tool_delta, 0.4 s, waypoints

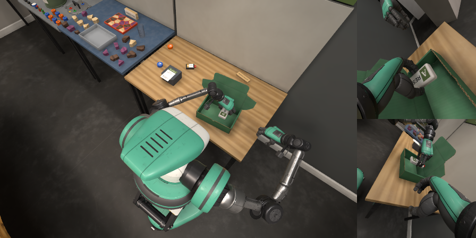R 442 973 398, -7 99 13, -55 -15 82, 47, tips 15 16 125, 23 78 125, 6 78 125, -10 40 66, -21 39 60. L 264 1005 609, 13 97 22, -84 0 54, 45, tips 15 -15 125, 24 -75 125, 6 -75 125, -10 -43 56, -22 -42 51. Base. Camera 1124, -3 88 48, 100 4 0

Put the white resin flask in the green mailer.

R500500500501500499501t500500500m500499500r500500500l500500500 L510500539500501499486t501482497i499510498m500510497r500500500l501502501 B500500500
